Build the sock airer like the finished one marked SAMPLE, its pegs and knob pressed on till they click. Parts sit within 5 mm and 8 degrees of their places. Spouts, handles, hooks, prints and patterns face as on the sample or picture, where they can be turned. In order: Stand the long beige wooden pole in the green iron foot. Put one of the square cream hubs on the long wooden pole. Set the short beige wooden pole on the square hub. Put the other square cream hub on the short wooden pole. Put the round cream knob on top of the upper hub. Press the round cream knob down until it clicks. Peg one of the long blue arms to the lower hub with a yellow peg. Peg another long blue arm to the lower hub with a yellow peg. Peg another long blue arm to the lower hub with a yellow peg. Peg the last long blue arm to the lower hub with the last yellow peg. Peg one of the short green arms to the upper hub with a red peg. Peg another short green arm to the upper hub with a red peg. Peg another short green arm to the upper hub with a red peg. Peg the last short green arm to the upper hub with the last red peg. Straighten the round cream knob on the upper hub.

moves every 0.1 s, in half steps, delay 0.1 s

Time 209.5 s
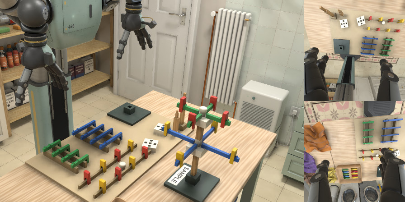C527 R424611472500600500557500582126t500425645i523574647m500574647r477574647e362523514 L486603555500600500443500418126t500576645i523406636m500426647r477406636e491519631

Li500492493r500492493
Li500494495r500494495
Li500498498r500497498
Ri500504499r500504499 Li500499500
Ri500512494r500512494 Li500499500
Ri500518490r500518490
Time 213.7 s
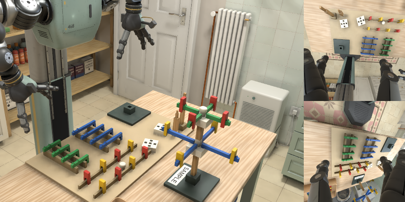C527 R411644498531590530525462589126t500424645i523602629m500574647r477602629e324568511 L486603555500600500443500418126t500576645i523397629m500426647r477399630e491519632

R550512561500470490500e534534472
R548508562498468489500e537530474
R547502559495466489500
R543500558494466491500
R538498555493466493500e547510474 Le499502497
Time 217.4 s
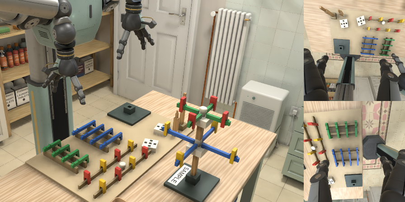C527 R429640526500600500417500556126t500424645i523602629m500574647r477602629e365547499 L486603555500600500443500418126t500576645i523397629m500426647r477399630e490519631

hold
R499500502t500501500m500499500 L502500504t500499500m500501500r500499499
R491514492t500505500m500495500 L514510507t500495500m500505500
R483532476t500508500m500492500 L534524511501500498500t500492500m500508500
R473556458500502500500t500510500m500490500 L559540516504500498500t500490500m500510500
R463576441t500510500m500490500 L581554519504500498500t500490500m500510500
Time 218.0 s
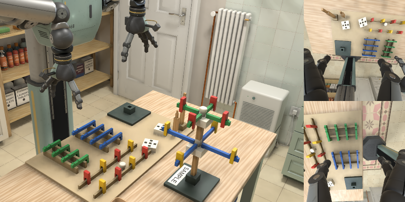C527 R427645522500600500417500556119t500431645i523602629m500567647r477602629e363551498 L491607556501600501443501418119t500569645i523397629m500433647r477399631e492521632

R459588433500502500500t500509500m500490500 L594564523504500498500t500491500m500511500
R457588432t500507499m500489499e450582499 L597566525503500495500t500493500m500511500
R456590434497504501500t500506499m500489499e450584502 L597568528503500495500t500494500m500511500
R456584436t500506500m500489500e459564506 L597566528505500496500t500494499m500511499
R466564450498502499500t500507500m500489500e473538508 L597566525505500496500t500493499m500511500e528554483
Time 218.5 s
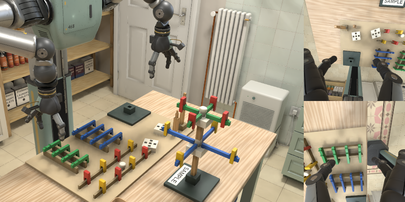C527 R414672501499600500419500559089t500443645i523602629m500549646r477602629e347574498 L520627563503600506443507418089t500557646i523397629m500451647r477399631e502532631

R479542466t500508500m500489500e485522504 L595566524503500495500t500492499m500511500e532564481
R490520483t500509500m500489500 L591568526503498495500t500492499m500512500e533572484
Rt500509500m500489500 L582568525503498495500t500491500m500512500e525568481
Rt500509500m500488500 L552558516502500497500t500491500m500512500e514554480
Rt500509500m500488500 L523546509t500491500m500512500e510544485
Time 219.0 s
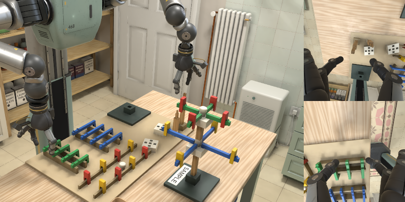C527 R411678496500600500419500559062t500453645i523602629m500533647r477602629e344578499 L543645568506599510444511418061t500546645i523397629m500468647r477399631e510548627

R498498503t500509500m500495500 L505524503t500491500m500505500
Rt500509500m500495500 Lt500490500m500505500
Rt500510500 L498498503t500489500
Rt500511499 Lt500488500
Rt500504499m500495499 Lt500497500m500506499
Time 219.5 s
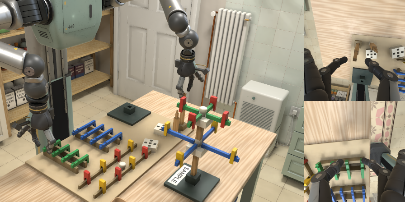C527 R411678496500600500419500559043t500465645i523602629m500525646r477602629e344578499 L543649568506599510444512418041t500534645i523397629m500475647r477399631e511551627

Rt500517495i500497503m500473490r500497503 Lt500483496i500502502m500527490r500501500
Rt500502500i500500499m500501500r500500499 Lt500498500i500500499m500499500r500498498
Rt500503501m500507502 L498496506t500496501m500493502
Rt500499502 Lt500501501r500497498
Ri500504496r500504496 Li500496496r500496496
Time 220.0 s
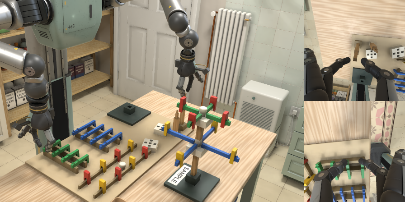C527 R411678496500600500419500559032t500473645i523599632m500522646r477599632e344578499 L543648568506599510444512418030t500526645i523401632m500478646r477400632e511551627

Ri500504496r500504496 Li500496496r500497497
Lr500498498
L498506503t500497500i500497497m500504500
L496522502500502500500t500496500m500505500
Ri500504496r500504496 L496532502t500496500
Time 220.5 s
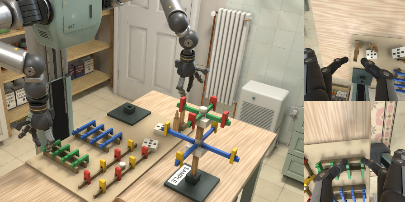C527 R411678496500600500419500559033t500474645i523599633m500524647r477599633e344578499 L543651568506599510444512418027t500524645i523401633m500479647r477398629e512552627

L498534503t500497499m500506498e507536490
L498532503t500485495i500498499m500523491r500504504e507536493
Ri500504496r500504496 L499526504t500498500i500496496m500500501r500499500e504530491
L499520504t500493498i500497498m500509497r500502502
Lt500505503i500497497m500489504r500499499
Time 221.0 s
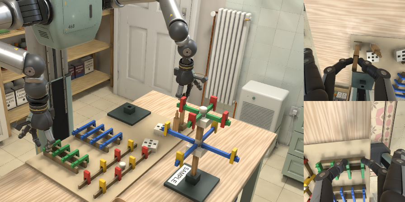C527 R411678496500600500419500559033t500474645i523598633m500524647r477598633e344577499 L543659568506599510443512418010t500517643i523399631m500489645r477398630e514559626

Ri500504496r500504496 Lt500504502m500492502r500499499
Lm500490503
Lm500496501r500498498
Lt500497500m500504500
Ri500504496r500504496 Lt500495500m500506500
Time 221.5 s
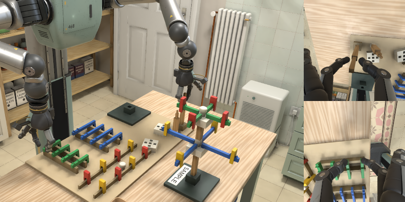C527 R411678496500600500419500559033t500474645i523598633m500524647r477598633e344577499 L543659568506599510443512418021t500520645i523398629m500481647r477399631e514559626

Lt500495500m500506500
Lt500495500m500506500r500498498
Ri500507494r500507494 Lt500495500m500506500
Lt500495500m500506500
Ri500504496r500504496 Lt500494498i500500501m500510496r500498498
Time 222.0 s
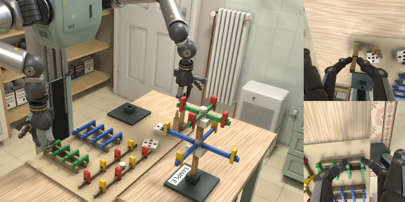C527 R411678496500600500419500559033t500474645i523602630m500524647r477602630e344577499 L543659568506599510443512418007t500514645i523398629m500489648r477400631e514559626

Lt500478487i500504504m500535477r500501500
Lt500464474i500506505m500550453r500503502
Ri500504497r500504497 Lt500460468i500508506m500553443r500505504
R501506503i500504496r500504496 L498494503i500507505m500554444r500505504
R501522503 L498482503t500462470i500507505r500503502
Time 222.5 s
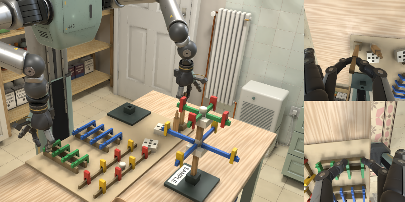C527 R411679496500600500419500559033t500474645i523602630m500524647r477602630e345578498 L543659568506599510443512418002t500510643i523405635m500490646r477408638e514559626

R502534504500502500500i500501499r500501499 L499466502t500463471i500507504r500502502
R506532509e520510492 L499454502i500507504r500502501e496492495
R511520515 L480454511500500500500i500507504r500502501e498472511
R513508521 L446468526t500463472i500507504e504458529
R508492517 L412478540
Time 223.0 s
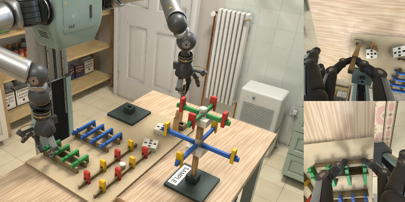C527 R414686498500600500420500560033t500474645i523603629m500524647r477603629e348579497 L540650569507599510443512418002t500510643i523414641m500490646r477414642e513554628

R498480506 L396480545i500506503m500554443
R495470497 L392480545i500505503
R495466497 L390480544502498501500e497466522
R506472492 L392482545e488460514
R524486480 L392484545e492472512
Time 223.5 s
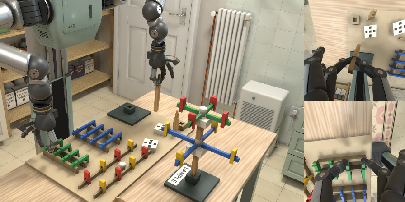C527 R414679498500600500420500560033t500474645i523603629m500524647r477603629e347578497 L508644582507599510444513418002t500510643i523422645m500490646r477416643e515541641

R546494461 L395488544501498503500e495486507
R571496442 L397492544
R577502436 L414502538
R563516451 L441514525
R540528474 L468516515
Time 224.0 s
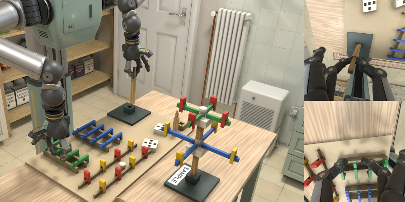C527 R430680484500600500420500560033t500474645i523603629m500524647r477603629e365576493 L485644591507599510445512418002t500510643i523422645m500490646r477416643e514540640

R521530495 L486508507
R511522512
R510510521
R509494518
R501480506
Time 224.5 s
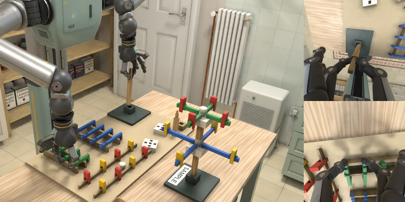C527 R435685485500600500420500560033t500474645i523603629m500524647r477603629e371578492 L483645592506599511445512418002t500510643i523422645m500490646r477416643e514540640

R495470497
R495466497
R496472499e497484501
R499484502
hold
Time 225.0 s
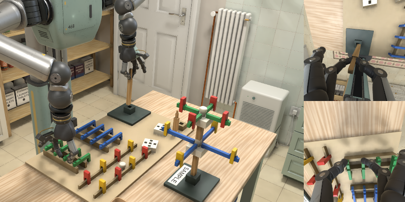C527 R434679484500600500420500560033t500474645i523603629m500524647r477603629e368575493 L483645592506599511445512418002t500510643i523422645m500490646r477416643e514541640

hold
hold
hold
hold
R496496502
Lt500464473m500554442
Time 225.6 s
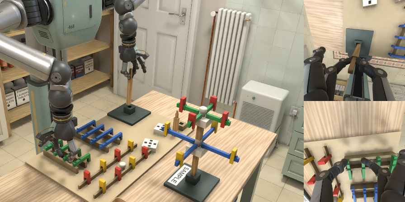C527 R434679484500600500420500560033t500474645i523603629m500524647r477603629e368575493 L483645592506599511445512418002t500510643i523422645m500490646r477416643e514541640

hold
R501498503
hold
L499500502
L499506502505500496500e487494479
L499512502507500493500e474492463
L497510501506500495500e482494473
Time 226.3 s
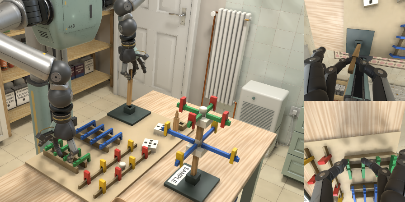C527 R434678484500600500420500560033t500474645i523603629m500524647r477603629e368575493 L483646592508599513445515418002t500510643i523422645m500490646r477416643e513540638

L499502502
hold
hold
hold
hold
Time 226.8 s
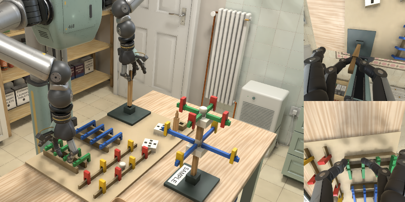C527 R434679484500600500420500560033t500474645i523603629m500524647r477603629e368574493 L483647592509598515445518418002t500510643i523422645m500490646r477416643e511539635

L498502503
L498506503
L499506504
L501504503
L501504503
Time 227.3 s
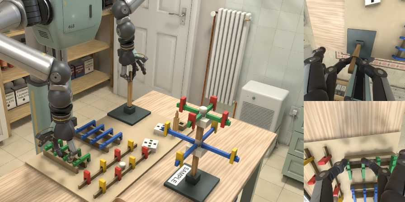C527 R434679484500600500420500560033t500474645i523603629m500524647r477603629e368574493 L483649592509598515445518418002t500510643i523422645m500490646r477416643e511540634

L499504502
L498506503t500464474m500554441
L499508504
L499506504
hold
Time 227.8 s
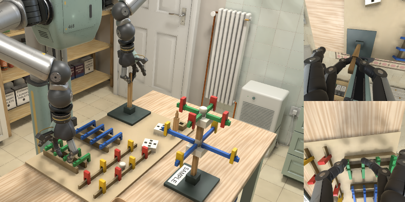C527 R434679484500600500420500560033t500474645i523603629m500524647r477603629e368574493 L483650592510598515445518418002t500510643i523422645m500490646r477416643e511541634

hold
L499512504
L499522504
L498528503
L501530503502502501500
L502528504
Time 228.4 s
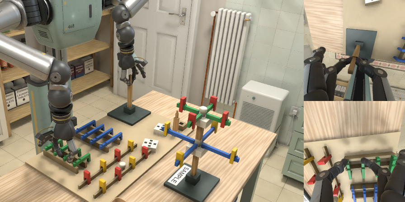C527 R434679484500600500420500560033t500474645i523603629m500524647r477603629e368574493 L483653592510598515445518418002t500510643i523422645m500490646r477416643e511543633

L499528504
L498526506499500502500
L500522507
L500518507t500463472m500555445
hold
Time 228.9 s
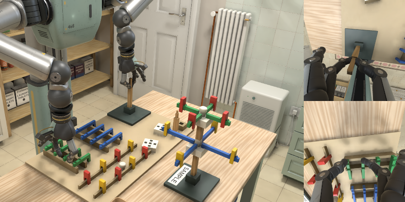C527 R434678484500600500420500560033t500474645i523603629m500524647r477603629e369574493 L483657592509598515444517419002t500508642i523422645m500489646r477416643e512546632

L501516506
hold
R504496505t500498500m500502500 Lt500472481m500548462r500496498
R518488512500498500500t500495500m500505500 L499508504t500490495m500520491r500499499
R537478523500494500500t500491500m500508500 L498502503t500501500m500501500r500501500
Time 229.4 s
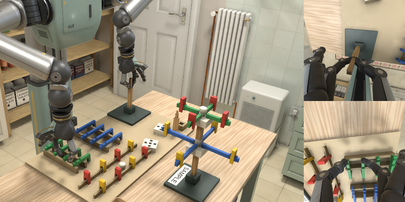C527 R435678485500600500420500559036t500473645i523603629m500526647r477603629e370574492 L483657592509598515444518419002t500508642i523422645m500488646r477414642e512546631

R563466538500488500500t500489500m500510500 Lm500501500r500501501
R584458550500486500500t500488500m500512500 L499502504t500501500m500501500r500503502
R599458560500484500500t500488500m500512500 Lt500501500m500501499
R604468564499484502500t500487500m500512500 L499496504t500504501i500495498m500498499r500497498
R607480563500484500500t500490500m500509500e616486521 L499478504t500510502i500489494m500493499r500490494
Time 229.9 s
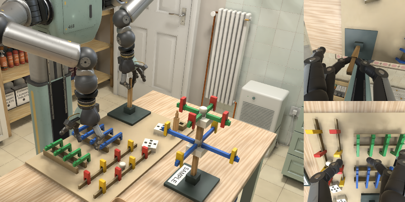C527 R459669498500600500413500548067t500457645i523603629m500542647r477603629e391570493 L483657592509598515444518419008t500511642i523421645m500486647r477417644e512546631

R606488565500484500500e613488529 L498454503t500517502i500486492m500488499
R606498565500482500500e615500537 L499430502t500518502i500488492m500488500r500490493
R606510565500482500500e612508545 L501418506500496500500t500512501i500488492r500492494
R604522564501484498500 L514432515497478498500t500506501i500490492r500492494e495454543
R604534561501484498500 L531452526492456497500i500492493r500493494e501454556
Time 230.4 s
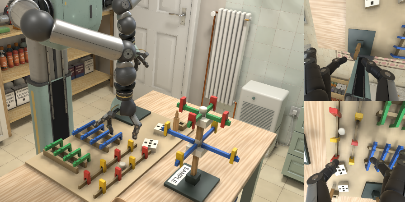C527 R488670514499600501406499534079t500451645i523603629m500547647r477603629e421570504 L484640593509599515450517415038t500529644i523403634m500473646r477403634e510535639

R598546559500484500500 L554470542491442496500r500495495e520472577
R583550552498484499500 L573486557489436495500e538500594
R563544538498488499500 L586494566488430497500i500498499r500496496e543516607
R541528525499492497500 L588496570489430498500r500498498
R517514514 L585498570491430496500
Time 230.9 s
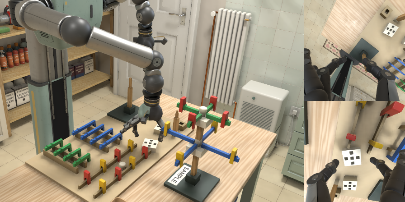C527 R508682526499600501402499522079t500451645i523603629m500547647r477603629e442578520 L504636607504600508509508401039t500530645i523397629m500473646r477402633e519534666

L584498569492428497500
L587498567491430499500r500498498
R497498498 L590500566493432500500e505528593
L591500569494440501500e499526579
L589498568496450499500e497526568
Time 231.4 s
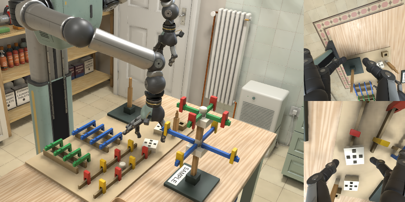C527 R509683527500600501402500522079t500451645i523603629m500547647r477603629e442579521 L527636624501600502563501423039t500530645i523397629m500473646r477404635e522540690

L588498567496462499500e495524557
L587498567498474499500e494520544
L584498565500484500500e495514528
L579498561500492500500
L561498546
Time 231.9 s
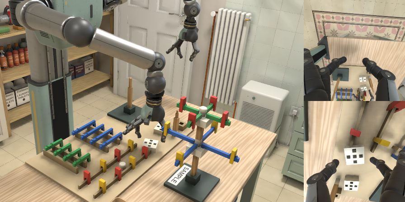C527 R509683527500600501402500522079t500451645i523603629m500547647r477603629e442579521 L553636644499600499582500443039t500530645i523397629m500473646r477404635e520547707

L537498528
L515496513
hold
hold
hold
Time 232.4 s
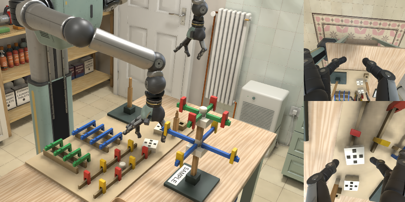C527 R509683527500600501402500522079t500451645i523603629m500547647r477603629e442579520 L559636648499600499582500443039t500530645i523397629m500473646r477405635e520548708

hold
hold
L495498497
R495500497 L495498494
hold
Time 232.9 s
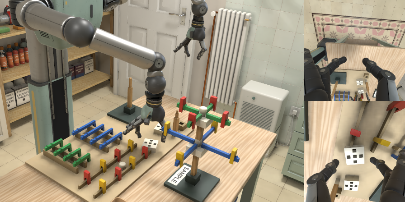C527 R509683527500600501402499522079t500451645i523603629m500547647r477603629e442579520 L559636647500600499582500443039t500530645i523397629m500473646r477405635e520548708

hold
hold
hold
R496510502t500503500m500498500
R496522502t500501500m500499500
R496526502t500514499i500497502m500480498r500497502 L496498499
